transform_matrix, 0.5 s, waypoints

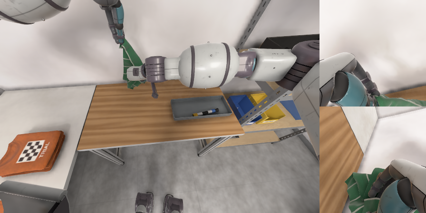R 673 176 1005, 72 -2 -70, 3 100 1, 32, tips 21 32 153, 30 84 154, 6 84 154. L 658 232 1214, 0 1 -100, -86 -52 0, 0, tips 19 -49 154, 30 -65 155, 6 -57 153. Camera 187 9 1432, 57 7 -82, 13 -99 0
right matrix: -0.695 0.035 0.718 0.673 0.028 0.999 -0.021 0.176 -0.719 0.005 -0.695 1.005; gripper: 0.032; thumb: 0.021 0.032 0.153; index: 0.030 0.084 0.154; middle: 0.006 0.084 0.154
left matrix: 0.516 -0.856 0.000 0.658 -0.856 -0.516 0.006 0.232 -0.005 -0.003 -1.000 1.214; gripper: 0.000; thumb: 0.019 -0.049 0.154; index: 0.030 -0.065 0.155; middle: 0.006 -0.057 0.153

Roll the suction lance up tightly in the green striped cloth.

right matrix: -0.685 0.183 0.706 0.680 0.131 0.983 -0.127 0.174 -0.717 0.005 -0.697 1.003; thumb: 0.022 0.031 0.153
left matrix: 0.516 -0.856 0.000 0.658 -0.856 -0.516 0.006 0.232 -0.005 -0.002 -1.000 1.214; thumb: 0.024 -0.066 0.147; index: 0.029 -0.052 0.150; middle: 0.006 -0.055 0.151
